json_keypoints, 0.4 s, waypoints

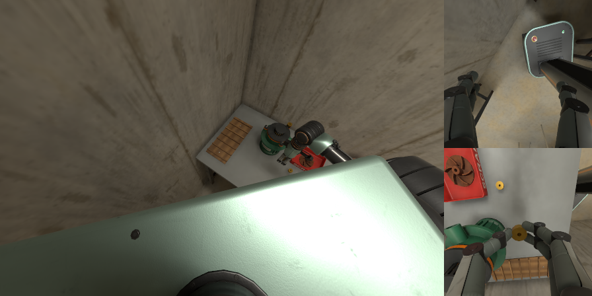R 308 -376 186, 1 0 -100, -60 80 0, 14, tips 0 -16 145, 12 14 146, -12 16 147. L 69 275 54, 0 0 -100, -27 -96 0, 126, tips 0 75 146, 12 -74 147, -12 -74 147. Base. Camera 110 -15 867, 42 -10 -90, -23 -97 0
{"right": {"points": [307.5, -376.5, 305.6, 318.4, -389.8, 185.6, 297.9, -362.5, 185.6], "thumb": [0.0, -16.2, 144.6], "index": [11.5, 14.4, 145.9], "middle": [-11.5, 15.8, 146.8]}, "left": {"points": [69.1, 274.4, 173.5, 49.6, 204.2, 53.4, 88.9, 344.9, 53.7], "thumb": [0.0, 75.0, 145.5], "index": [11.5, -73.6, 146.7], "middle": [-11.5, -73.9, 146.8]}, "base": [0.0, 0.0, 0.000]}

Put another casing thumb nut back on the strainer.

{"right": {"points": [380.9, -406.6, 357.9, 390.7, -407.5, 237.9, 371.0, -403.8, 237.9], "thumb": [0.0, 8.7, 131.9], "index": [11.5, -4.7, 137.8], "middle": [-11.5, -7.0, 136.6]}, "left": {"points": [68.7, 274.8, 173.4, 49.0, 204.7, 53.3, 88.3, 345.4, 53.6], "thumb": [0.0, 75.2, 145.4], "index": [11.5, -74.1, 146.5], "middle": [-11.5, -74.0, 146.7]}}
